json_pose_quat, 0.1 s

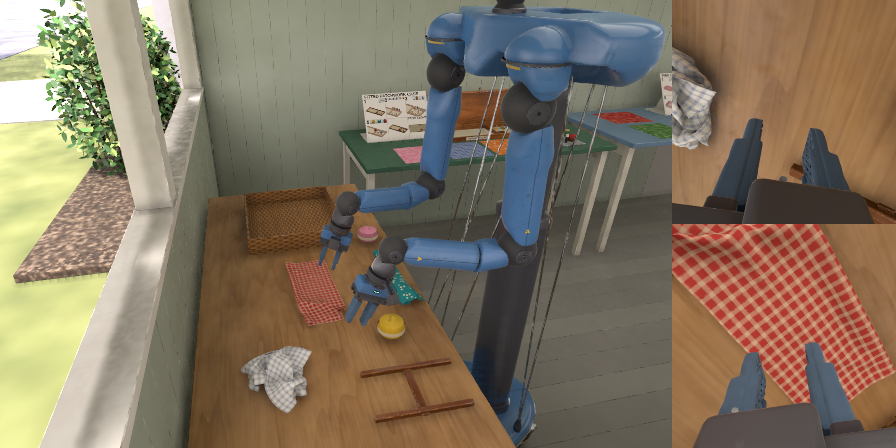R 474 -127 101, 30 -4 -95, 88 -37 30, 34. L 453 171 110, 42 0 -91, -91 0 -42, 34. Base. Camera 701 1114 929, -18 -86 -48, -98 21 -2
{"right": {"position": [0.474, -0.127, 0.101], "rotation": [0.102, 0.819, 0.553, 0.115], "gripper": 0.034}, "left": {"position": [0.453, 0.171, 0.110], "rotation": [0.154, -0.692, 0.689, -0.154], "gripper": 0.034}, "base": [0.000, 0.000, 0.000]}

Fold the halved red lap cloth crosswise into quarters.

{"right": {"position": [0.480, -0.111, 0.098], "rotation": [0.080, 0.855, 0.502, 0.102]}, "left": {"position": [0.453, 0.170, 0.110]}}
